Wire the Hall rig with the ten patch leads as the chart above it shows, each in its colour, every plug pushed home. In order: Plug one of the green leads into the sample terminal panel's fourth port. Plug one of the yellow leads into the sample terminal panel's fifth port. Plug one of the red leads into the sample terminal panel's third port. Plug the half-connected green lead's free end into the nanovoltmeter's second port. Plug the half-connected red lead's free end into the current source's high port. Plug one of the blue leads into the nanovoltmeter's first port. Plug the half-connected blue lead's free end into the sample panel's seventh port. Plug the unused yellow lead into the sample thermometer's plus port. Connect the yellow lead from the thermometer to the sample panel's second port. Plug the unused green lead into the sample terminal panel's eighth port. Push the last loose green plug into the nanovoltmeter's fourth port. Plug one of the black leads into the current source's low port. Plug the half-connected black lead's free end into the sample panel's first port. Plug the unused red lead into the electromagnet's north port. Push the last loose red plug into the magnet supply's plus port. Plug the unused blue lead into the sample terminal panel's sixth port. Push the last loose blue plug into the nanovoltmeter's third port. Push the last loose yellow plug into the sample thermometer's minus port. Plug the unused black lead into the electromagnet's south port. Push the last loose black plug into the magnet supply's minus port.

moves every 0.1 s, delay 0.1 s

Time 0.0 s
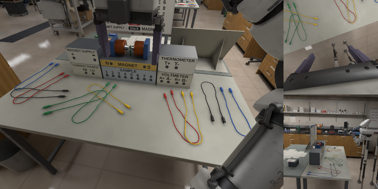C541 R491538328499600500595501470110e560524292 E518542

hold
R500497500
R500491500e500491500
R500482500e500482500
R500475500e500476500
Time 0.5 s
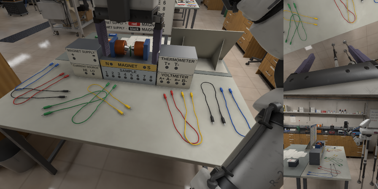C541 R491538328499600500595501470110e560525292 E518542

R500473500e499475500
R500474500e499475500
R500475500e499476500
R500478500e500478500
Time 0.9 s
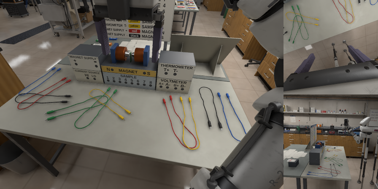C541 R491537328499600500595501470110e560525292 E518542

R500483500e502480500
Re503488500
hold
hold
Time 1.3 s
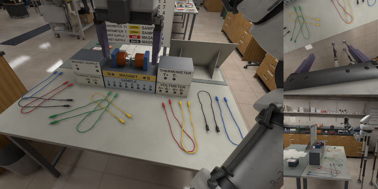C541 R491539328499600500595501470110e561524292 E518542

hold
hold
hold
B503502502
B513507506
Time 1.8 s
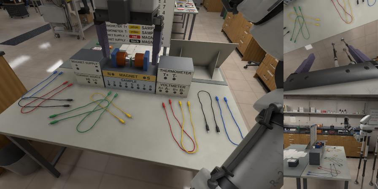C541 R491538328499600500595501470110e561524292 E518542

B527515513
B541522520
B550528525
B554530526
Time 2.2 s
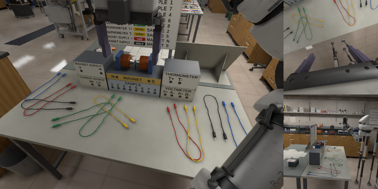C541 R491538328499600500595501470110e560524292 E518542

B552529525
B545525522
B534519517
B520512510
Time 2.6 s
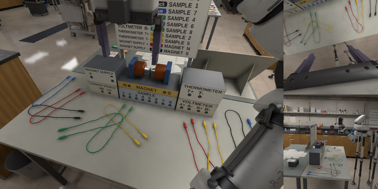C541 R491539328499600499595501470110e561524291 E518542

hold
hold
hold
hold
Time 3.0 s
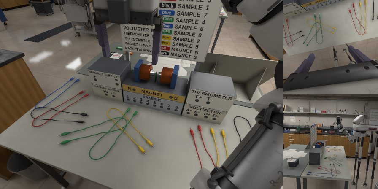C541 R491538328499600500595501470110e561524292 E518542

hold
hold
hold
hold
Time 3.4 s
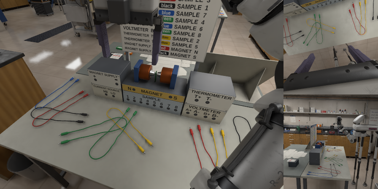C541 R491538328499600500595501470110e561524292 E518542

E499501
E491511
E480525
E474532
E479526
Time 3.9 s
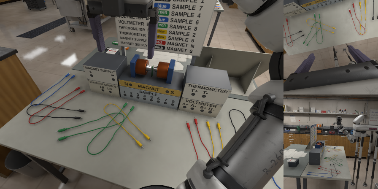C544 R487538329499600500597501474110e558523295 E515545

hold
hold
hold
hold
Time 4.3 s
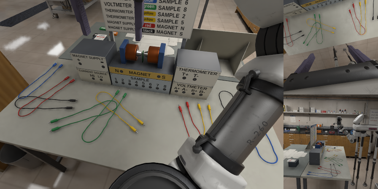C548 R481536329499600500598501480110e554522300 E512549

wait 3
R499501500
R496503499499501501500
R492505499497502503500
R487507498496503505500
R483509497495504507500e500502503
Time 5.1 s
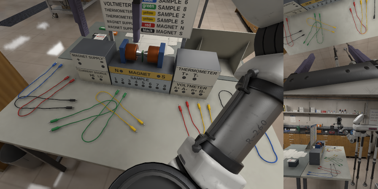C548 R480537328498600498598502479110e554522300 E512549

R478512495493505508500e499502503
R475513493491507509500e499503504
R471514492489509510500e498505506
R467515490487510511500e499505507
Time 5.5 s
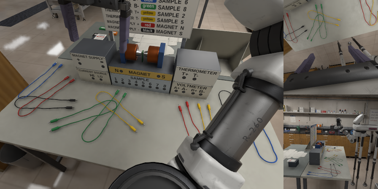C548 R471542327487599489595509471110e554524302 E512549

R463515489485512512500e498507509
R460513487482514512500e498507509
R458512486479517512500e498508509
R456509486475520512500e498509510
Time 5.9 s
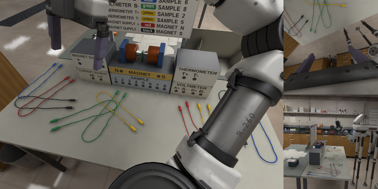C548 R457547322469591473587515453110e552526305 E512549

R454507487472522512500e498510511
R453505489469524510500e497511512
R453503493466526509500e497512512
R453501498462528507500e497512512
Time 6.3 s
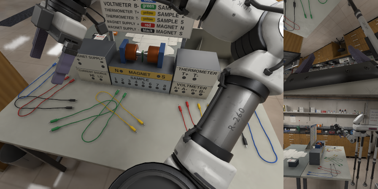C548 R439551317446571455567504426110e551529309 E512549

R453501505459530504500e496512512
R455504513456532502500e495513513
R457509521453534499500e496514513
R461516528450535497500e496514512
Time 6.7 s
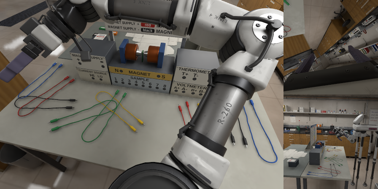C548 R420551318423540450535461415110e549533314 E512549

R465523533448536495500
R470528535447536493500
R475529531448535493500
R480528522450533493500
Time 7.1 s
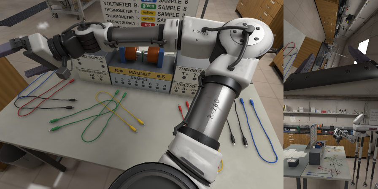C548 R406559331406518472496410456110e546539319 E512549

R485525511453530493500
R490524500455528492500
R497528491457527490500e497508506
R504536485458527487500e497509506
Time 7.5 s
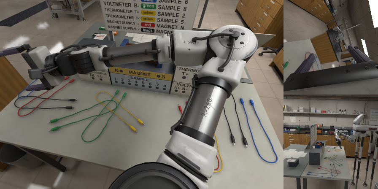C548 R399570336402519502482405527110e545543323 E512549

R511543483459527485500e496511507
R516547487460528484500e493510508
R518546495461531485500e489512511
R518542505464535487500e486514513
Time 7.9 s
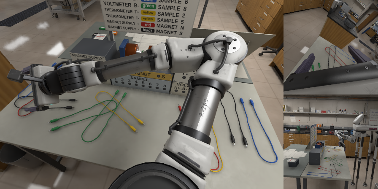C548 R402586330412544519488441580110e543548326 E512549

R517536513469537490500e484517514
R517531518473538493500
R517528518476538495500
R518526516479538495500e482514511
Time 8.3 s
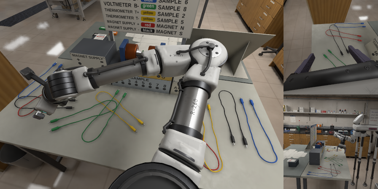C548 R409602334433567532527482595110e537555331 E512549

R519524513482537496500e482515510
R520522511485537497500e484517510
R520520508487536497500e483514509
R520517506489535497500e482513508
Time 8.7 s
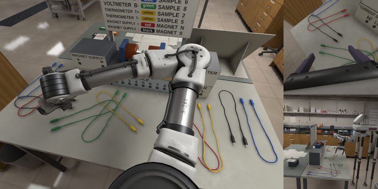C548 R417612339456580540571503571110e531561335 E512549

R520515505492533497500e484513507
R520513503494531497500e484512506
R519511502496529497500e484510505
R518509501498527497500e487510505
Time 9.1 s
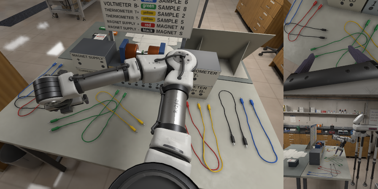C548 R425618342480587544595506531110e524566338 E512549

R517508500499525498500e488512504
R516506499500523498500e487509503
R514504499501521498500e489508503
R512503499501518498500e488508502
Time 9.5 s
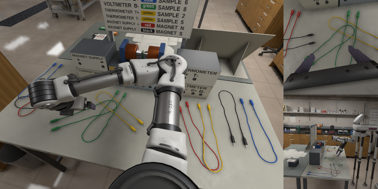C548 R432621342499589546600503496110e519571339 E512549

R511502499501516498500e491507502
R510502498502514498500e493505502
R508500499502511498500e492503501
R506501499502509499500e495504501
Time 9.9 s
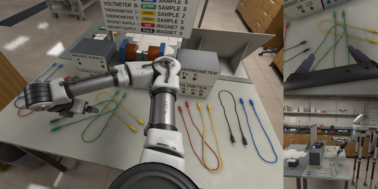C548 R437622341513588546596501472110e516573340 E512549

R504500499501506499500e497503501
R503500499501504499500e498503501
hold
hold
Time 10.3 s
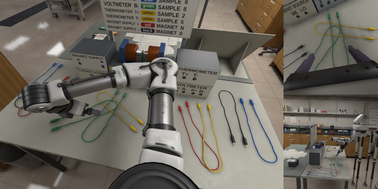C548 R439623341518587546593500463110e514575340 E512549

hold
hold
R508502510500500500460e512483497
R517505522500500500460e526469494
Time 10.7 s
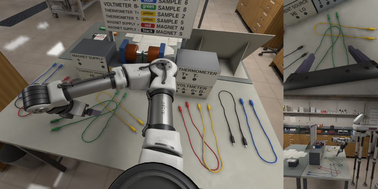C548 R439623341519587547593500463110e514575340 E512549

R527506533500500500460e535459489
R531506538e537464486
R534508540499500500460e538479485
R534507541499500501460e537495486
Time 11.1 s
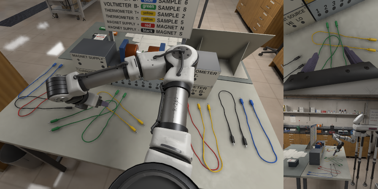C548 R450625354519586547593500463076e525561337 E512549

R534507541500500501460e535503487
R533509540500500500468e529506489
R530511536e524512491
R525511531e520516493
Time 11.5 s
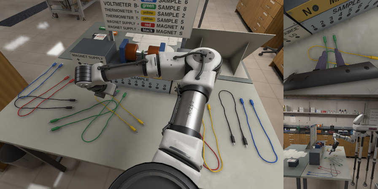C548 R463629370519587546593500463022e539561331 E512549

R519510523
R513507516
R506504508
hold
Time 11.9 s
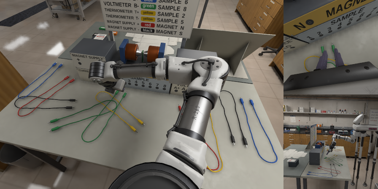C548 R470632379518587546593500463022e545566329 E512549

hold
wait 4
R504510500
R507519501
R507526502e504510499
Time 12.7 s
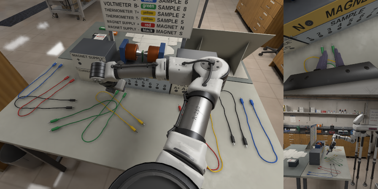C548 R471633379518587546593500463022e546567329 E512549

R504525503
R503522504
R502518504
R501514503
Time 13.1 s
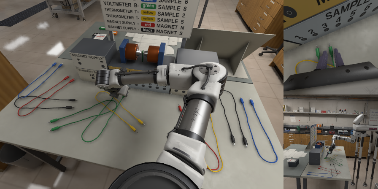C548 R473643381519587546593500463022e546571329 E512549

R500509501
R500505500
hold
hold
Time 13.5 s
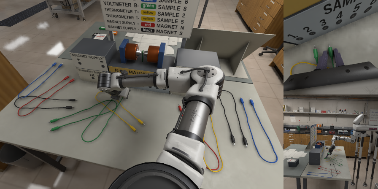C548 R473647381518587546593500463022e546574329 E512549

R500500500500500500478
hold
R500501500
hold
hold
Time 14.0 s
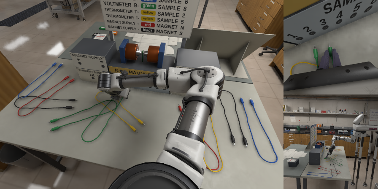C548 R473647381518587546593500463012e546574329 E512549

hold
hold
hold
R501488497500497500500
R503477494500494500500e510484493
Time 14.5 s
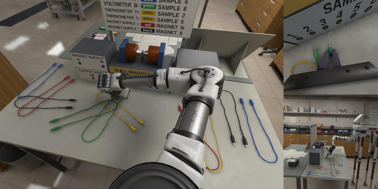C548 R473647381518587546593500463011e546574329 E512549

R514472490500490500500e524478483
R527479489500489500500e534480474
R532492497500491500500
R527503507500494500500
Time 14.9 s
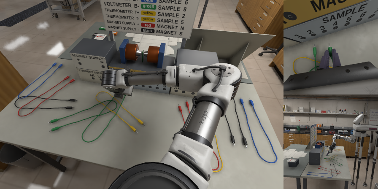C548 R478639378513587548597500474011e555567323 E512549

R517508513
R509508512
R503504507
hold
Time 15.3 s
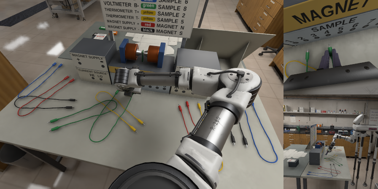C548 R486640381510587549598500479011e561568318 E512549

R500500501
hold
hold
hold
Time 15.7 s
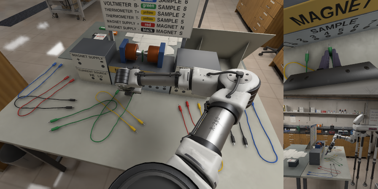C548 R486641382510587549598500479011e561568318 E512549

hold
hold
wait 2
R502498505
R504497509501500499500
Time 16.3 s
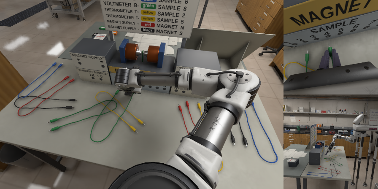C548 R486641382510587549598500479011e561568318 E512549

R504497511
R503499510
R502500510e498499502
R502500509e499498501
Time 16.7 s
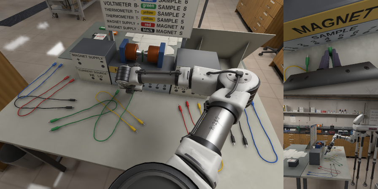C548 R488640386511586550598500479011e561568319 E512549

R501500509e499498501
R502500510e499499501
R503500512
R503500513
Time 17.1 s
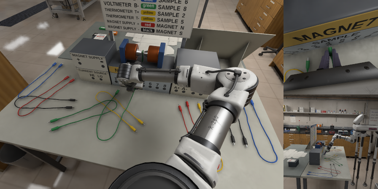C548 R488640389511586549598500479011e560568319 E512549

R503500513
R502500509
R501500504
R500500500
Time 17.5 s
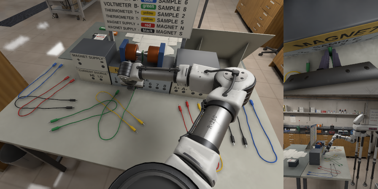C548 R489640391511587548598500479011e559568320 E512549

R500499498
R500499498501500500511
hold
R500499499
